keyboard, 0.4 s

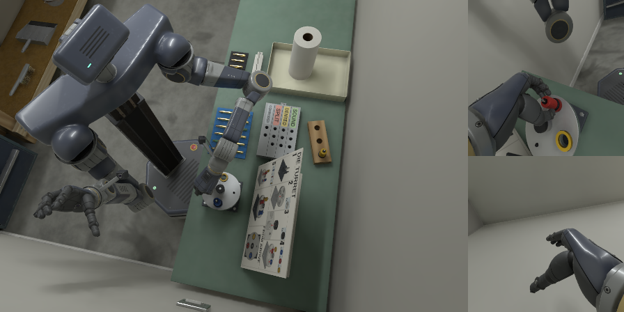R -386 654 92, 45 -50 -74, -40 -85 34, 96, tips 15 -12 123, 21 106 124, 4 106 125, -13 107 122, -28 104 102. L -178 1161 295, 0 100 0, 73 0 68, 30, tips 15 -25 124, 24 -69 125, 6 -69 125, -10 -40 59, -22 -41 54. Base. Camera 1271, -6 94 34, 100 6 0

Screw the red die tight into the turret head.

L> q42 z2 thumb 0 1 0 middle 0 -1 0 ring 0 0 1 little 1 1 5
